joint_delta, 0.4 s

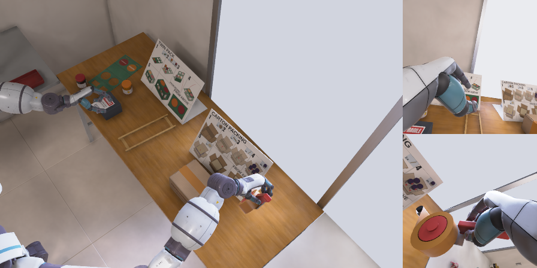R joints 112 47 -67 64 37 -63 13, 1005 -552 371, 19 -50 -84, 97 0 23, 16, tips 19 40 153, 30 75 154, 6 76 154. L joints 111 78 -96 119 -11 -22 142, 768 294 304, 55 -64 -54, -82 -30 -48, 23, tips 21 -28 153, 22 -89 155, 9 -54 92. Torso joints 434. Base. Camera 369 -836 1828, 37 39 -84, 78 -63 5

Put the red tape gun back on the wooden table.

R439483505437359520707485t503532487i499479491m500490496 L498500502499498500504499t499500501i500500500m499500500 B500500500
